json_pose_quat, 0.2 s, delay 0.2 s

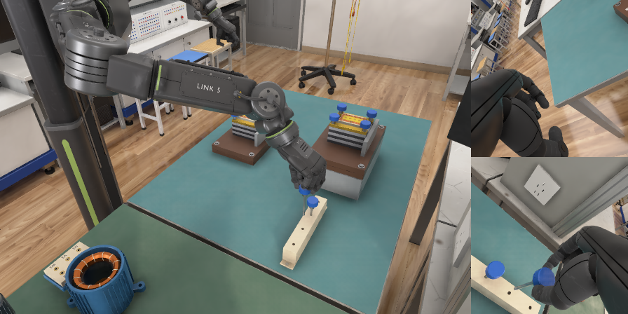R 538 -566 159, 0 0 -100, 79 -61 0, 11, tips 13 22 104, 14 53 105, 6 38 53, -8 35 48, -18 35 43. L 453 288 182, 0 0 -100, -93 38 0, 16, tips 14 -20 90, 14 -59 92, 5 -36 62, -8 -34 55, -18 -33 50. Base. Camera 354 -1074 617, 7 81 -58, 99 -11 -3
{"right": {"position": [0.538, -0.566, 0.159], "rotation": [0.000, -0.898, -0.440, -0.001], "gripper": 0.011, "thumb": [0.013, 0.022, 0.104], "index": [0.014, 0.053, 0.105], "middle": [0.006, 0.038, 0.053], "ring": [-0.008, 0.035, 0.048], "little": [-0.018, 0.035, 0.043]}, "left": {"position": [0.453, 0.288, 0.182], "rotation": [0.001, -0.558, 0.830, -0.001], "gripper": 0.016, "thumb": [0.014, -0.020, 0.090], "index": [0.014, -0.059, 0.092], "middle": [0.005, -0.036, 0.062], "ring": [-0.008, -0.034, 0.055], "little": [-0.018, -0.033, 0.050]}, "base": [0.000, 0.000, 0.000]}

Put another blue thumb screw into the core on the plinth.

{"right": {"position": [0.537, -0.523, 0.182], "rotation": [0.000, -0.890, -0.455, -0.001], "gripper": 0.000, "thumb": [0.014, 0.040, 0.098], "index": [0.016, 0.036, 0.099]}, "left": {"rotation": [0.001, -0.558, 0.830, -0.002], "gripper": 0.015, "thumb": [0.014, -0.019, 0.090], "middle": [0.006, -0.036, 0.062], "little": [-0.018, -0.033, 0.049]}}
